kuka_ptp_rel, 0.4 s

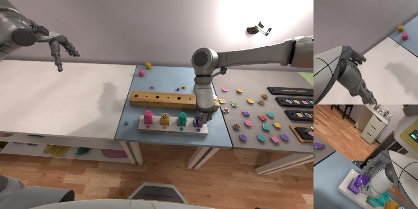R joints 90 53 -100 99 -54 88 49, 450 -163 91, 0 -1 -100, -100 -9 0, 21, tips 15 30 134, 27 67 135, 6 67 134, -11 46 61. L joints 35 78 -14 118 68 -82 41, 608 440 235, 0 0 -100, -100 0 0, 104, tips 9 10 133, 25 -112 135, 6 -113 135, -11 -113 131. Torso joints 624. Base. Camera 131 7 538, 64 5 -77, 7 -100 0

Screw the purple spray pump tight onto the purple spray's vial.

R: PTP_REL {A1 -4.46, A2 13.18, A3 0.49, A4 8.48, A5 6.18, A6 -25.97, A7 33.63}
R: GRIP(5.9)
L: PTP_REL {A1 -0.05, A2 0.01, A3 0.03, A4 -0.04, A5 0.02, A6 0.04, A7 -0.05}
